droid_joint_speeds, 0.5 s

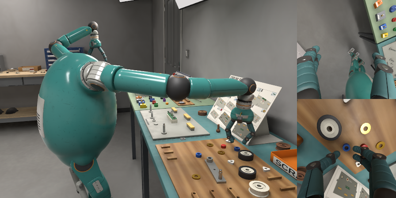R joints 62 70 -52 51 -90 88 48, 498 -549 50, -2 7 -100, -56 82 7, 31, tips 0 -25 145, 12 23 146, -12 23 146. L joints 102 123 -70 101 -69 113 -44, 249 542 348, 5 2 -100, 65 -76 2, 126, tips 0 75 145, 12 -74 147, -12 -74 147. Torso joints 489. Base. Camera -294 -1164 469, 48 84 -24, 86 -50 -2

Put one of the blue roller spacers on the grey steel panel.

[-0.04, -0.10, -0.04, -0.11, -0.04, -0.08, -0.04, 0.75, 0.000, 0.000, 0.000, 0.000, 0.000, 0.000, 0.000, 0.000, 0.000, 0.00, 0.00, 0.00, 0.00, 0.00, 0.00, 0.00, 0.00, 0.000, 0.000, 0.000, 0.000, 0.000, 0.000, 0.000, 0.000, 0.000, 0.000, 0.000, 0.000, 0.000]
